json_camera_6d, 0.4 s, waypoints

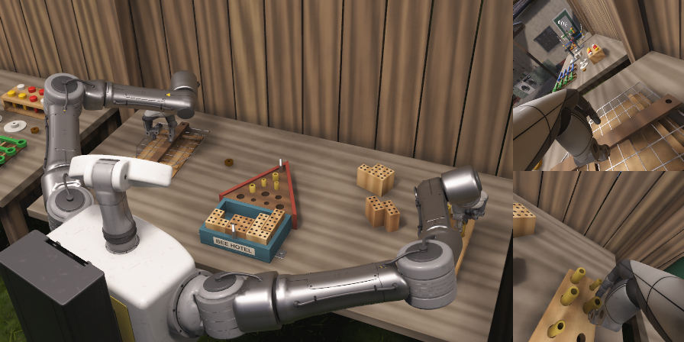R 528 136 1657, 5 80 60, 61 -49 62, 12, tips 15 31 134, 17 72 135, 7 47 80, -11 43 71. L -298 -107 2036, 4 80 60, 95 16 -28, 25, tips 14 -22 134, 17 -79 136, 6 -47 80, -11 -44 71. Base. Camera 1188, -4 -80 -60
{"right": {"position": [0.528, 0.136, 1.657], "rotation": [-0.788, -0.339, 0.514, 0.614, -0.494, 0.616], "gripper": 0.012, "thumb": [0.015, 0.031, 0.134], "index": [0.017, 0.072, 0.135], "middle": [0.007, 0.047, 0.080], "ring": [-0.011, 0.043, 0.071]}, "left": {"position": [-0.298, -0.107, 2.036], "rotation": [0.319, -0.576, 0.752, 0.947, 0.159, -0.280], "gripper": 0.025, "thumb": [0.014, -0.022, 0.134], "index": [0.017, -0.079, 0.136], "middle": [0.006, -0.047, 0.080], "ring": [-0.011, -0.044, 0.071]}, "base": [0.000, 0.000, 0.000]}

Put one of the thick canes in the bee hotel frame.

{"right": {"position": [0.527, 0.135, 1.657], "rotation": [-0.788, -0.339, 0.514, 0.614, -0.495, 0.615], "gripper": 0.008, "thumb": [0.016, 0.032, 0.134], "index": [0.017, 0.069, 0.135], "middle": [0.007, 0.047, 0.080], "ring": [-0.011, 0.043, 0.071]}, "left": {"position": [-0.299, -0.107, 2.036], "rotation": [0.319, -0.576, 0.753, 0.947, 0.159, -0.280], "gripper": 0.026, "thumb": [0.014, -0.022, 0.135], "index": [0.017, -0.080, 0.136], "middle": [0.006, -0.047, 0.080], "ring": [-0.011, -0.044, 0.071]}, "base": [0.000, 0.000, 0.000]}
